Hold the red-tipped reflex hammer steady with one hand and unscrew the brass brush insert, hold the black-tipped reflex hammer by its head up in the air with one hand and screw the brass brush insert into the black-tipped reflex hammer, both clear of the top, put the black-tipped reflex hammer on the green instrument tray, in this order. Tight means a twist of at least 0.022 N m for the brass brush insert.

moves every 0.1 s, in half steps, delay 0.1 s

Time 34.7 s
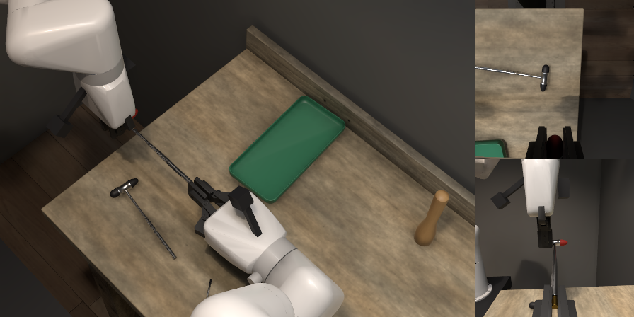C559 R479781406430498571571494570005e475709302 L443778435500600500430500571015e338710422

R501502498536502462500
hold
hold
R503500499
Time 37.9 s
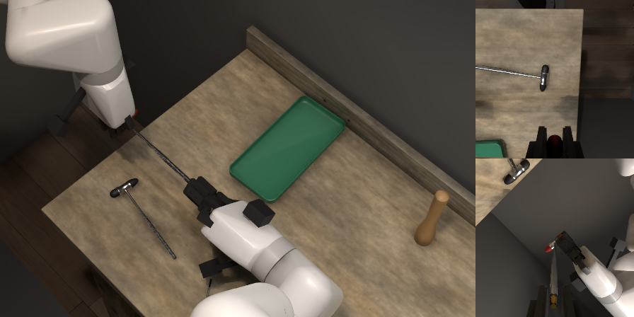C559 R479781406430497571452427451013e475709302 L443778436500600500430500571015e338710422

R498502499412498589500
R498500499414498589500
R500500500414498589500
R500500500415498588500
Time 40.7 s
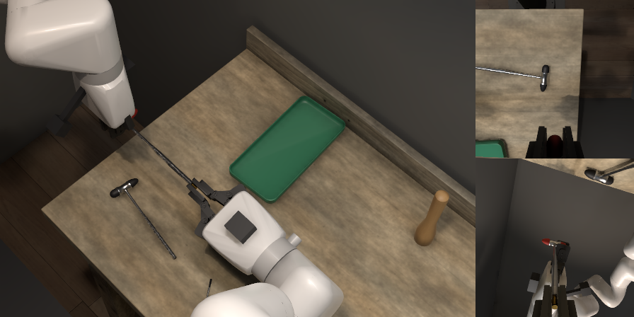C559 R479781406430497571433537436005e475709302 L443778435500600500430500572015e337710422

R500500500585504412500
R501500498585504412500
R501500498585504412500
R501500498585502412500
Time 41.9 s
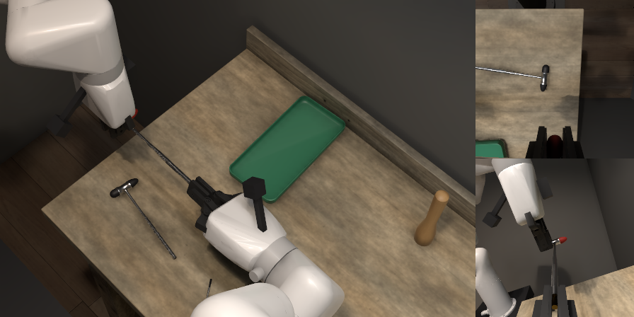C559 R479781406430498572569525568005e474708302 L443778435500600500430500571015e337710422

R503500499580502419500
R501500498553502446500
R503500499523500476500
R501502498504500495500
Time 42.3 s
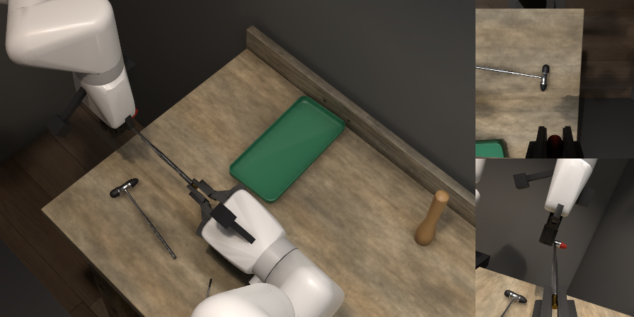C559 R479781406430498572567461564005e475709302 L443778435500600500430500571015e337710422

hold
hold
R503500499499500502510
R503500499499500502507
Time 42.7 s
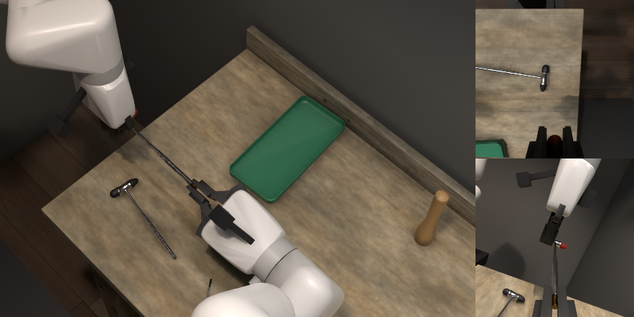C559 R479781406430497572567461564010e475709302 L443779436500600500430500571015e338710422

R501500498
hold
R498500499482500518500
R500500500451498550500
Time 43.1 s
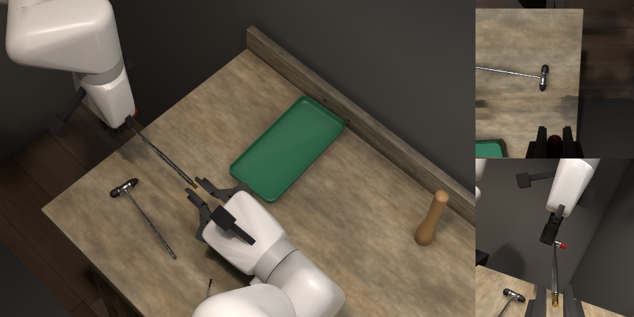C559 R480781406430497572567462564016e475709302 L443779436500600500430500571015e338710422

R499500502426498575500
R499500502416498586500
R498500499416498586500
R500500500414496589500
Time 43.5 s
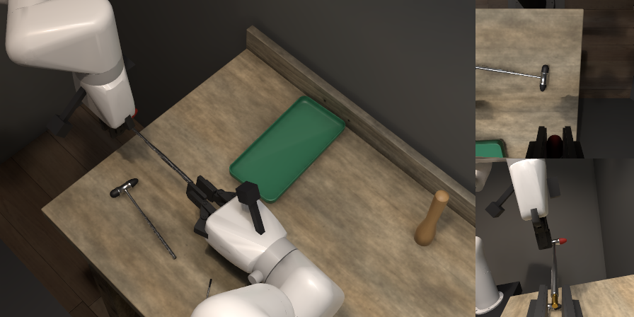C559 R479781406430498572568530567013e475708302 L443778436500600500430500571015e338710422

R502498501415496588500
R500500500414498589500
R498500499415498588500
R498500499415498588500
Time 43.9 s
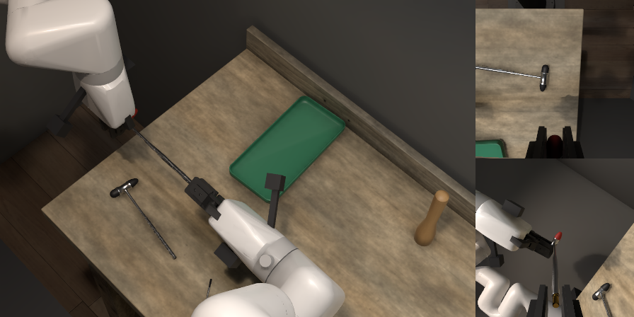C559 R479781406430498572528591530013e475709302 L443778436500600500430500571015e338710422

R501498503415496588500
R500500500415498588500
R500502500415498588500
R498500499415498588500
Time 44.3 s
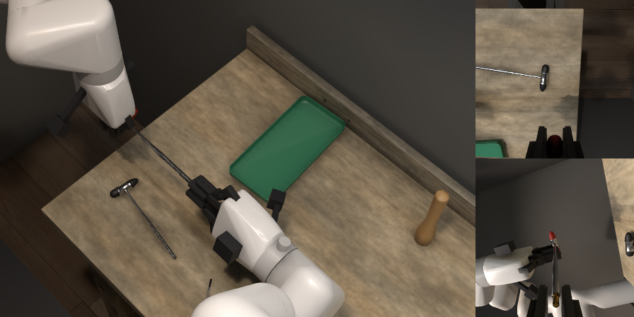C559 R479781406430498572464587468013e475708302 L443778436500600500430500571015e338710422

R499500502414496589500
R500498500415496588500
R500500500415496588500
R500500500416498586500
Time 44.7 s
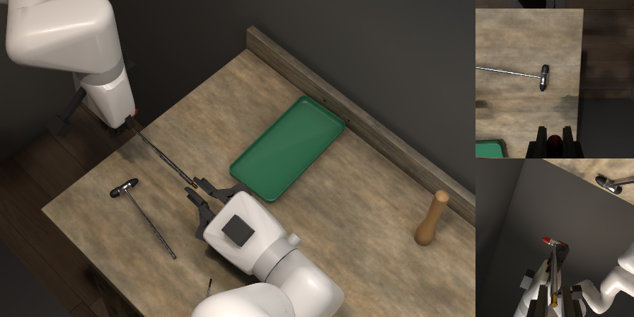C559 R479781406430498572432532434013e475709302 L443778436500600500430500571015e338710422

R499502502413498587500
R500500500415498588500
R500498500414498589500
R500500500415498588500
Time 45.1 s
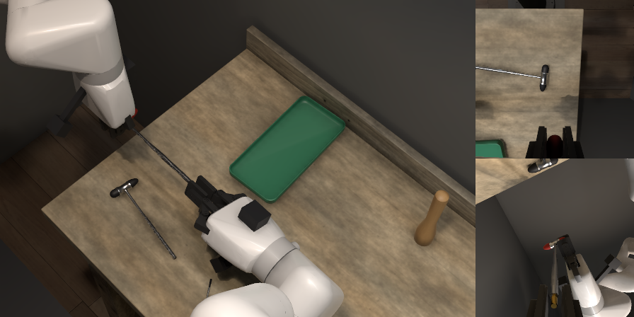C559 R479781406430498572438451438013e474708302 L443778436500600500430500571015e338710422

R500500500415496588500
R500500500415496588500
R500500500415498588500
R500500500415498588500
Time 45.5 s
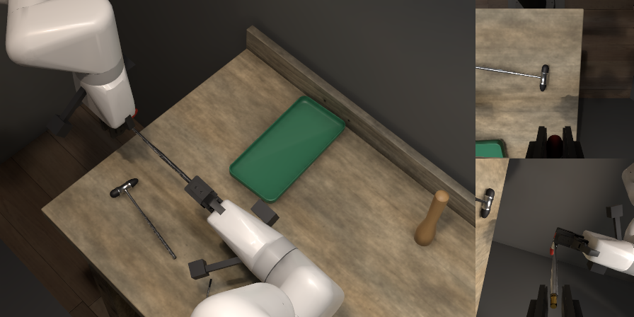C559 R479781406430498571486402483013e475709302 L443778436500600500430500571015e338710422

R500500500415498588500
R502500501415498588500
R500500500433498570500
R500500500463498540500
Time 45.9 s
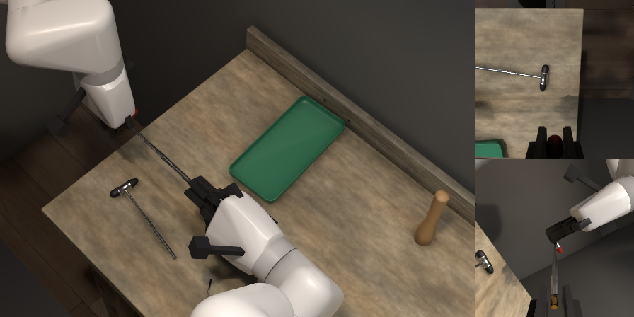C559 R479781406430498572542417538013e474708302 L443778436500600500430500571015e338710422

hold
hold
R500500500501500498487
hold
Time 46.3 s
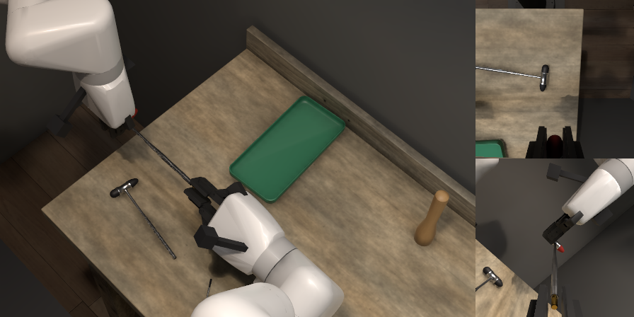C559 R479781406430498572550426546011e475709302 L443778436500600500430500571015e338710422

hold
hold
R500500500518500482500
R500500500549502450500
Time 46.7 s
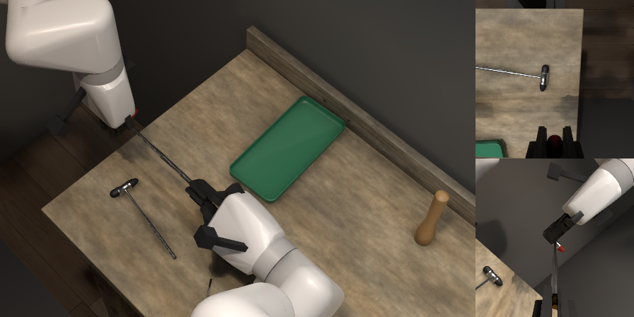C559 R479781406430498571547423543005e475709302 L443778436500600500430500571015e337710422

R500500500573502424500
R500500500583502416500
R500500500584502414500
R500500500585504412500
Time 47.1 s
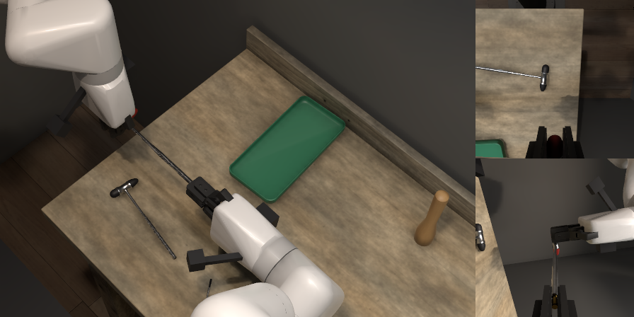C559 R479781406430497571504400501005e475709302 L443778436500600500430500571015e337710422

R500500500585504412500
R500500500585502412500
R500500500585502412500
R500500500586502411500
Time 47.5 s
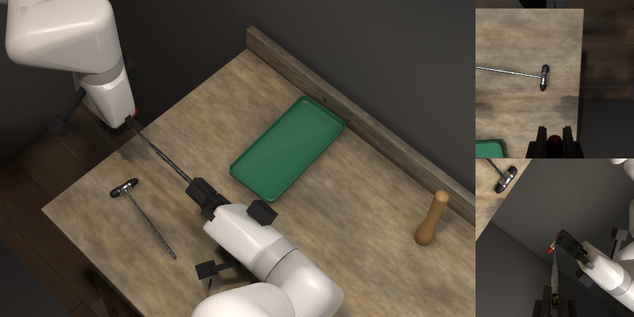C559 R479781406430497572450430449005e475709302 L443778436500600500430500571015e337710422

R500500500585504412500
R501500498585504412500
R501500498585502412500
R501500498586502411500
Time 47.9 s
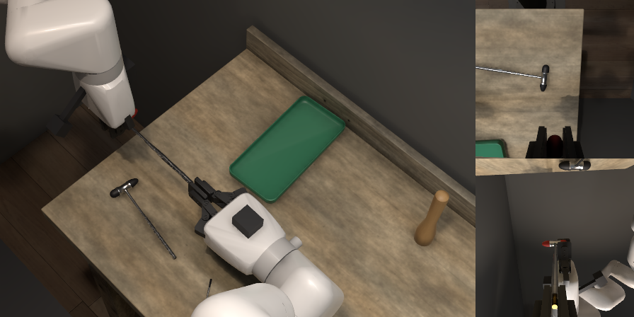C559 R479781406430497572428507431005e475709302 L443778435500600500430500571015e337710422

R500500500584502414500
R500500500585504412500
R500500500584504414500
R501500498586504411500
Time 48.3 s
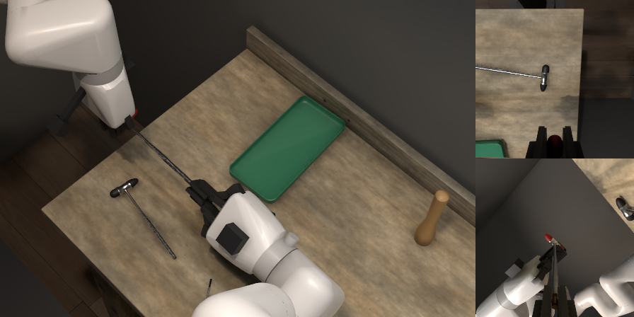C559 R479781406430497572454578458005e475709302 L443778436500600500430500571015e337710422

R501500498585502412500
R501500498585502412500
R502500501585502412500
R501500498585504412500
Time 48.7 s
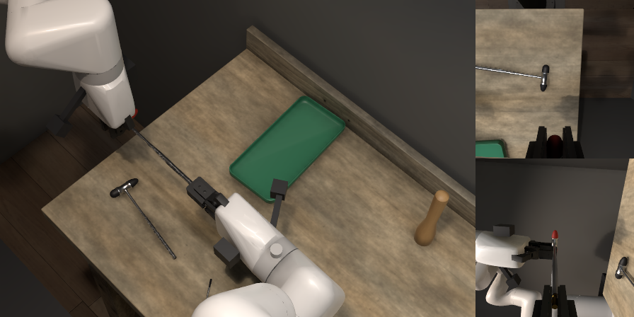C559 R479781406430497571510599513005e475709302 L443778435500600500430500572015e337710422

R501500498585504412500
R501500498585504412500
R503500499586502411500
R503500499585502412500
